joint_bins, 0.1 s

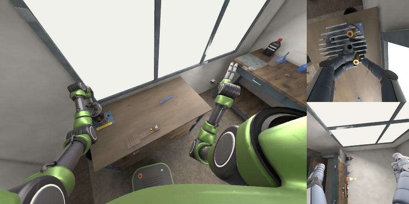R joints 40 10 121 0 -81 0, 548 -614 535, 77 -64 0, 0 0 100, 126, tips 0 -87 139, 12 86 140, -12 85 140. L joints 13 37 60 9 -61 163, 727 364 277, -6 2 -100, 100 -2 -6, 18, tips 0 18 145, 12 -17 146, -12 -17 146. Torso joints 834. Base. Camera 105 -16 1029, 56 -12 -82, -22 -98 0

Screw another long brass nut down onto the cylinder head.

128 128 128 128 128 128 254 128 128 128 128 128 128 128 128 128 129 126 131 131 129 127 35 128 128 128 128 128 128 128 128 128 128 128 128 128
